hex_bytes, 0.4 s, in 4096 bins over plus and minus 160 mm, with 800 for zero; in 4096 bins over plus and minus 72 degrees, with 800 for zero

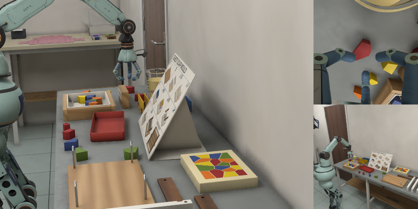R -150 522 2391, 0 100 -1, -8 -1 -100, 43, tips 0 -30 132, 26 14 133, -26 15 133. Base. Camera 586, -1 26 97, 100 3 0

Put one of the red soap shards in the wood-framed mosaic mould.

8177D18897FF7F2838B1E800800800800800800800800800800800800
